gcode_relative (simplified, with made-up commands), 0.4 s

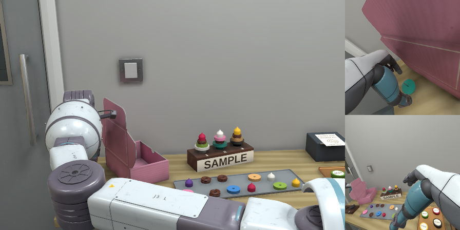R 634 -31 310, 7 78 -62, 94 15 29, 119, tips 21 -14 152, 30 130 154, 6 130 155. L 785 785 82, 0 0 -100, -99 -16 0, 49, tips 21 -10 154, 22 -105 155, 9 -54 92. Base. Camera -534 402 660, 95 9 -31, 8 -100 -2

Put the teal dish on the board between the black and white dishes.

T2 G91 G1 X-0.4 Y0.0 Z-14.1 A0.0 B0.0 C0.0 S49.3
